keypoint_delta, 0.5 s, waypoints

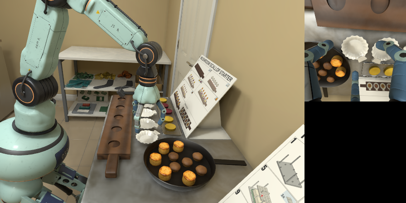R -3 376 636, -1 100 0, 38 1 93, 99, tips 0 -59 147, 49 28 147, -49 28 147. Base. Camera 466, 3 42 91, 100 -7 0

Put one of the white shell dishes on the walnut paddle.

R507526500499500507507499494t500503500i500500500m500500500 B500500500
